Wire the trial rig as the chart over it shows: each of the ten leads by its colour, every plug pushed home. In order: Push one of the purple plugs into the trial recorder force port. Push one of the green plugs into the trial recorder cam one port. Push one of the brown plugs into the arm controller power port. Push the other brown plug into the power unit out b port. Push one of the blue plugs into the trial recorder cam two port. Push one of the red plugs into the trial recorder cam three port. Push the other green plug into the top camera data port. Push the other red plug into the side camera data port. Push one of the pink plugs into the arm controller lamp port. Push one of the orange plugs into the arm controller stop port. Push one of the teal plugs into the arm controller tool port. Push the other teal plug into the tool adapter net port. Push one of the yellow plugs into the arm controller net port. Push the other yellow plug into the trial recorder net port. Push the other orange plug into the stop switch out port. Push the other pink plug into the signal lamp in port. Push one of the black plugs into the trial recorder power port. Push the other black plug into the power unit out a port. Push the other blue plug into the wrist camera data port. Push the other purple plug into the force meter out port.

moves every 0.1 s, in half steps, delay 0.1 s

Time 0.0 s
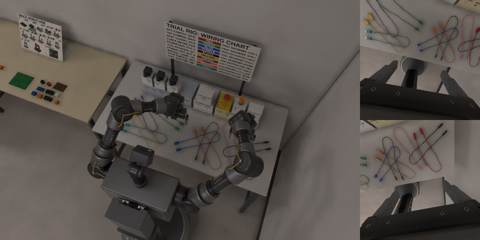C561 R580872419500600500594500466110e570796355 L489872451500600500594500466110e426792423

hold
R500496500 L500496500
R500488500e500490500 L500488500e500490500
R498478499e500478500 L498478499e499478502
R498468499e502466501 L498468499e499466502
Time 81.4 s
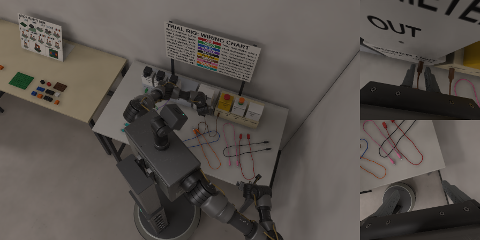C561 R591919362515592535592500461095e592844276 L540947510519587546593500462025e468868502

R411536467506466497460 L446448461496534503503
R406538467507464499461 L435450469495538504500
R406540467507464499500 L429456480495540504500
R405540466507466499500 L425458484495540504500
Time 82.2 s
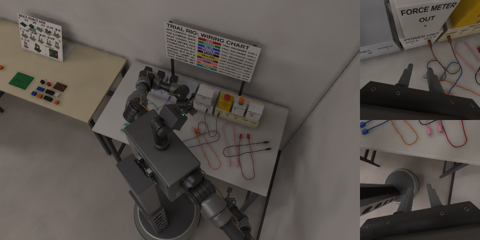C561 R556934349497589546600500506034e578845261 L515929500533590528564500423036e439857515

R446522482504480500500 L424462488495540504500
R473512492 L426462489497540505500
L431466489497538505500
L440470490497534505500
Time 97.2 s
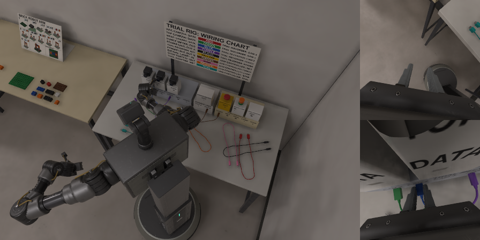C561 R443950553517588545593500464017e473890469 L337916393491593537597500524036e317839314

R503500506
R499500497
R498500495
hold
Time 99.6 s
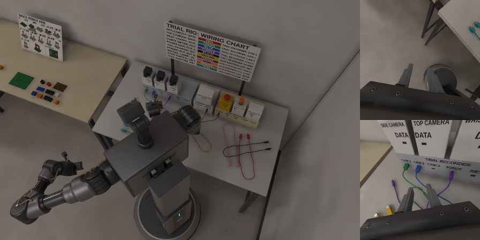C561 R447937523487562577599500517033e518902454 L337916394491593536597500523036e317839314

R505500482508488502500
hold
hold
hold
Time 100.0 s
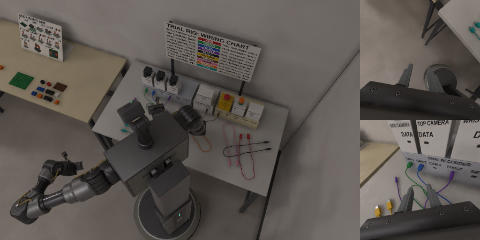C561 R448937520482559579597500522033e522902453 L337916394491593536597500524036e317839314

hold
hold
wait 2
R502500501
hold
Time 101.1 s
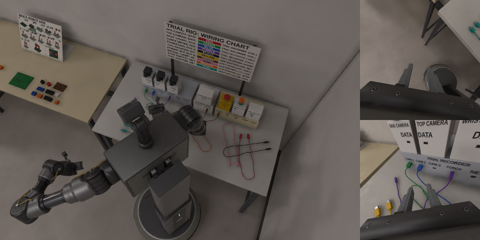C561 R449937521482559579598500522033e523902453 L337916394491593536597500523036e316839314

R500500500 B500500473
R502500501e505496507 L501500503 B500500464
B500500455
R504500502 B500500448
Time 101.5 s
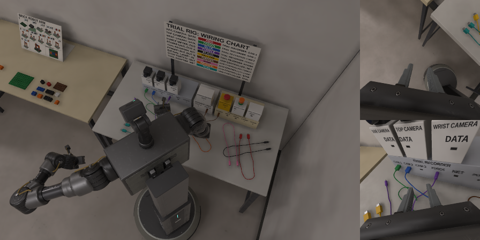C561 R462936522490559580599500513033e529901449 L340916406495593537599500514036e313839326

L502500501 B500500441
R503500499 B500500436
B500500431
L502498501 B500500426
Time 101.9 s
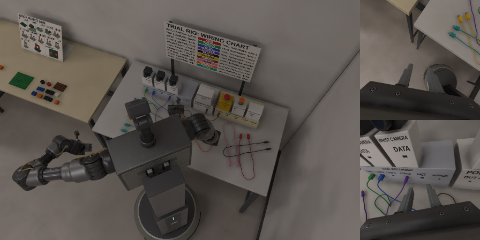C561 R491936519505559581600500494033e543901437 L349916428502593537600500496036e308839353

R503500499 B500500422
B500500421
L502500501 B500500421
B500500421
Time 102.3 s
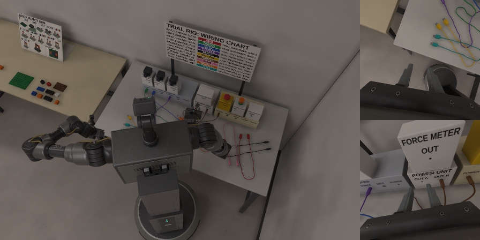C561 R531937507526559576595500468033e559901411 L370916457512593536595500469036e310840400

B500500421
B500500423
B500500427
B500500431
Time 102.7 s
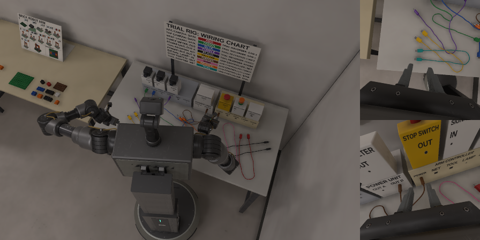C561 R558936490541559569586500449033e565901393 L390916475519593532587500450036e318840428

B500500437
L498500499 B500500442
R497500501 B500500450
L498500499 B500500458
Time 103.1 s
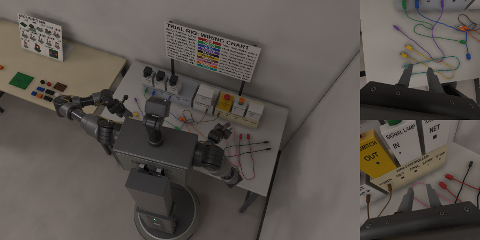C561 R581937469554559560574500433033e568901369 L414916488525593528575500433036e336840460

B500500466
L498500499 B500500476
R499498502 B500500485
L496500498 B500500493
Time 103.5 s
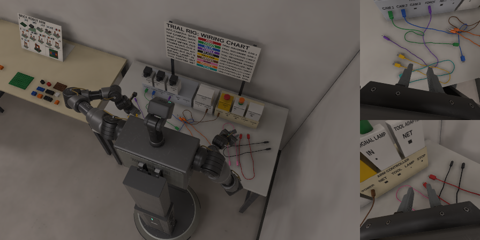C561 R588937460559559555568500427033e568901362 L423916492527593526569500428036e343840469

R497500501
hold
hold
hold
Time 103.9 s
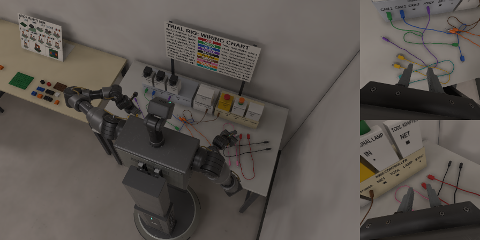C561 R588937459559559555568500427033e568901361 L423916492527593526569500427036e344839470

R503500511495490504500
R507502520492478510500
R514502521489472512500
R517506514486472513500
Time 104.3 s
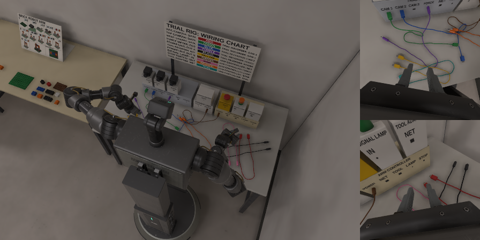C561 R589937462552563558574500433033e572899360 L423916492527593526569500427036e344839470

R520506513484472512500
R521510511483472511500
R522516510483470511500
R524532511481468510500
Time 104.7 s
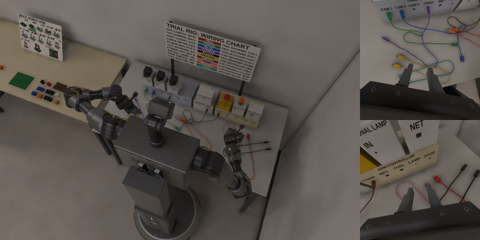C561 R593938465536573559586499449033e579895355 L423916492527593526569500427036e344839470

R526546510478468511500 L502500501
R528552511478466511500
R526552510479468509500
R523542508483476507500
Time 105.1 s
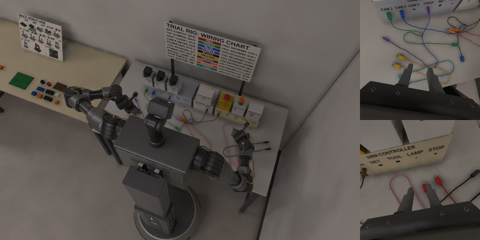C561 R599948467517583554595500470033e582894362 L423916492527593526569500427036e344839470

R519530508488484505500
R509516505495492502500 L498500499
hold
hold
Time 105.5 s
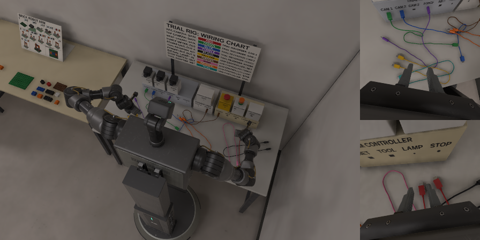C561 R602953469510587549598500479033e585891370 L423916492527593526569500427036e344839470

hold
hold
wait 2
R501524498500504500500
R501548498500506500500
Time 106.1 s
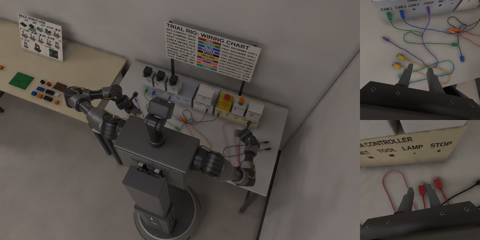C561 R602953469510586549598500479033e585891370 L423916492527593526569500427036e344839470

R499552497500506500500
R503538499
R500522500
R501512498
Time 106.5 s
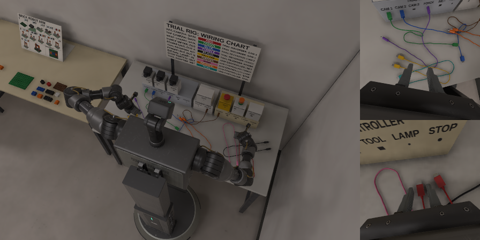C561 R602963469512587549597500476033e582893371 L423916492527593526569500427036e344839470

hold
hold
hold
R499500502500500500467
hold
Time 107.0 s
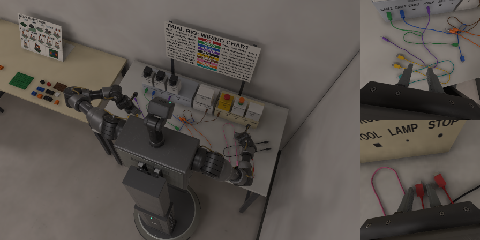C561 R602964468512586549597500476033e582893371 L423916492527593526569500427036e344839470

hold
hold
hold
hold
R500488500503498499500
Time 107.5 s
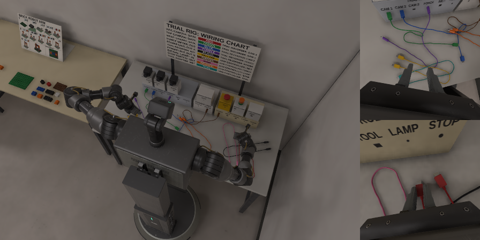C561 R602964469512586549597500476017e582893371 L423916492527593526569500427036e344839470

R500466500505496498500
R502434501513494498500
R503402504520492497500
R502386501525488496500
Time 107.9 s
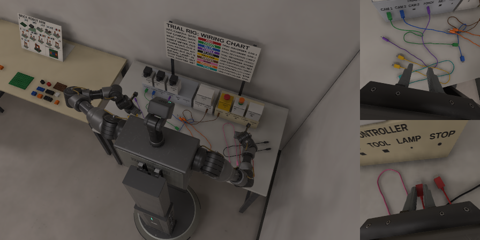C561 R602957469512584553598500478017e584892368 L423917492527593526569500427036e344839470

R504376502528486495500
R504376502530488496500
R505376503529488497500
R505376503529488497500
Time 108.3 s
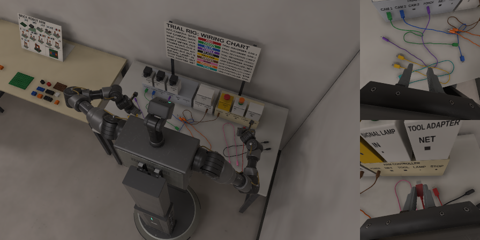C561 R603929469509571570599500487017e591887356 L423916492527593526569500427036e344839470

R505374503530488498500e534468464
R506372501532490499500
R507374499530490498500
R507376499530490498500
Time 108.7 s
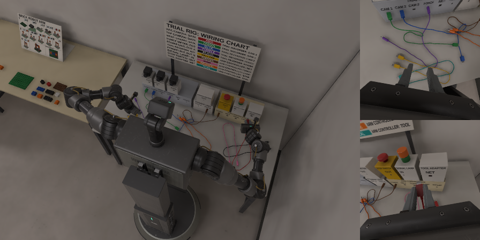C561 R604903469504554584600500494017e597881349 L423916492527593526569500427036e344839470

R507374499532490499500
R507374499531490501500
R506374497531490501500
R506374497531490501500
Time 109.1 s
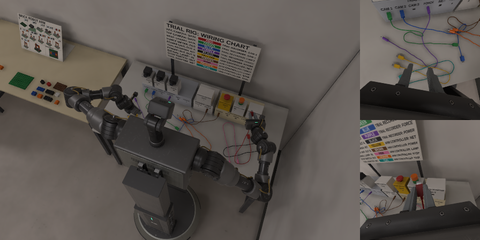C561 R605877469498535594600500502017e602875345 L423916492527593526569500427036e344839470

R506374497533490502500
R506374497533488502500
R507372495533488502500
R508372493532488504500
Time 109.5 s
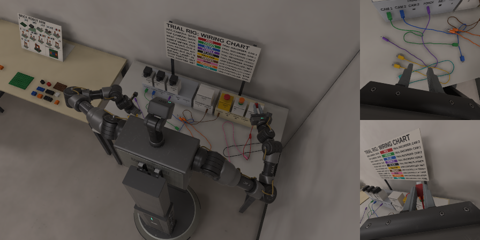C561 R606855468492516598600500508017e604872345 L423916492527593526569500427036e344839470

R508372493532488504500
R507374492531488506500
R508374490531486506500
R508372489533484507500
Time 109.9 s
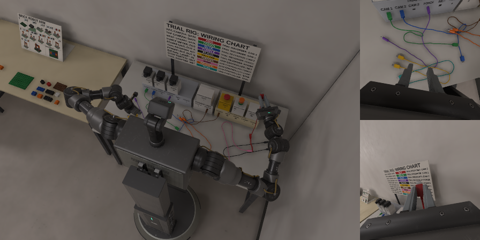C561 R608825466482490598598500518017e609867349 L423916492527593526569500427036e344839470

R507374488532484508500
R505374487531480510500
R504380484529476509500
R499400481525472509500
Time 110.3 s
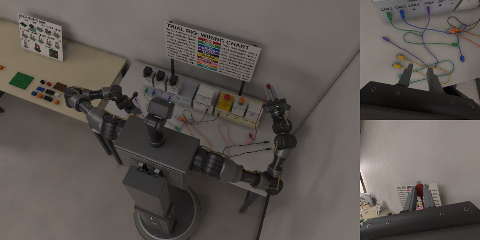C561 R609799464471468590595501531017e613863358 L423916492527593526569500427036e344839470

R491432479517466507500
R489464483509470505500
R494484490
R497496496
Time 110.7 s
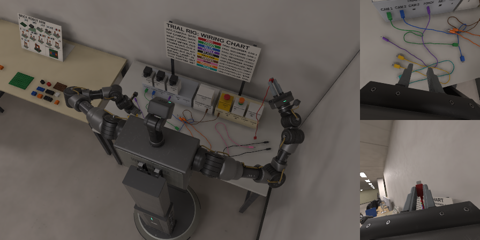C561 R608787460456458579587500549017e615859363 L423916492527593526569500427036e344839470

hold
hold
hold
hold
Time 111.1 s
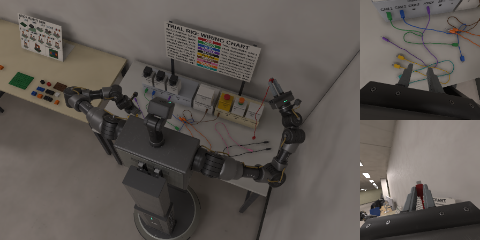C561 R608787460455458579587500550017e615859363 L423916492527593526569500427036e344839470

hold
R458502489497484496500
R415502476494468494500
R385502469490462492500 L498500499
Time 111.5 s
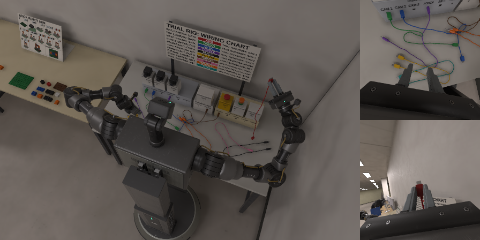C561 R605787459452459577585500553017e615859363 L423916492527593526569500427036e344839470

R378502470489464492500
R375504470490466490500
R377504471492466489500
R377506471491468488500
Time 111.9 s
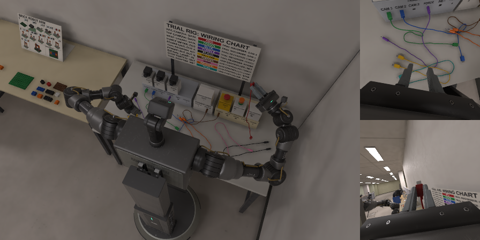C561 R578787453430468563567500574017e615858367 L423916492527593526569500427036e344839470

R379504471491470488500 L502500501
R378504472492470486500
R377504474493470485500
R376506476493472485500e493482576 L498500499
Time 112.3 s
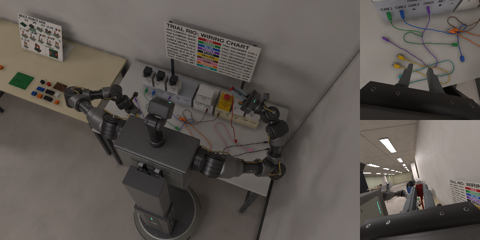C561 R556788448417477550552500586017e616856374 L423916492527593526569500427036e344839470

R378506477493472485500
R378506477493472483500
R378506477494472481500
R380506482494472478500
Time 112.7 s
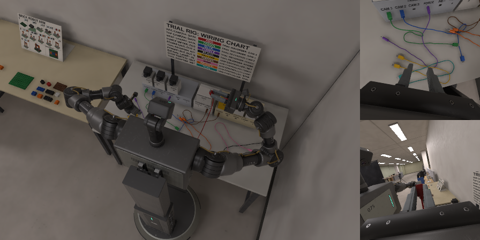C561 R527790443405491531531500595017e612849396 L423917492527593526569500427036e344839470

R382510486496472475500
R395520495496474470500
R415536506495478468500
R441568516497482469500
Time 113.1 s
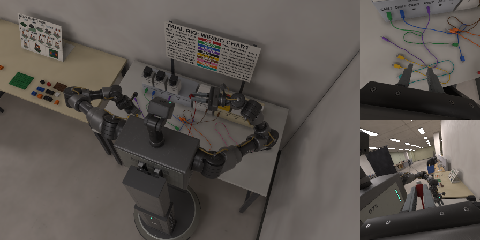C561 R507792440401507514514500599017e607840413 L423917492527593526569500427036e344839470

R461600517497486471500
R479618518499490477500
R487622520498494478500
R493620521500496479500
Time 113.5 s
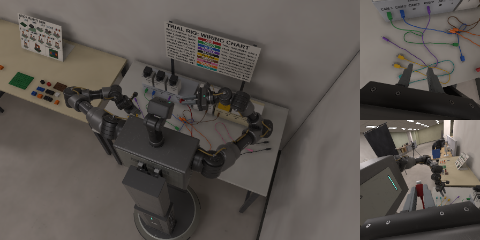C561 R497814445404528503503500600017e600841421 L423917492527593526569500427036e344839470

R495616522500496479500
R499594518501498482500
R501566514500500487500
R503534506
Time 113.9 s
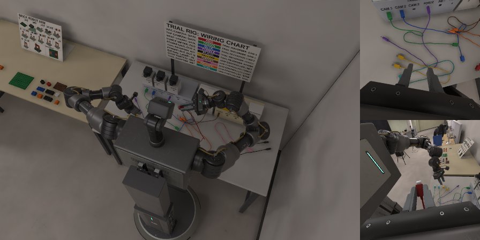C561 R496835449408540500500500600017e599846420 L423917492527593526569500427036e344839470

R502512501
hold
hold
hold
